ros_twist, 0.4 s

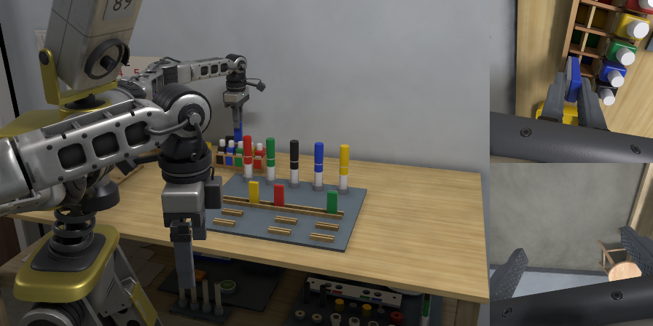R 301 -364 1127, 0 0 -100, 0 100 0, 110. L 283 731 954, 0 1 -100, -32 -95 -1, 15. Base. Camera 423 -987 1524, -7 92 -38, 100 6 -4

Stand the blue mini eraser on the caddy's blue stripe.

right_twist: {linear: {x: 0.000, y: 0.000, z: 0.000}, angular: {x: 0.00, y: 0.00, z: 0.00}}
right_gripper: {position: 0.110}
left_twist: {linear: {x: 0.001, y: -0.002, z: -0.013}, angular: {x: -0.02, y: -0.01, z: 0.00}}
left_gripper: {position: 0.008}
cmd_vel: {linear: {x: 0.000, y: 0.000}, angular: {z: 0.000}}
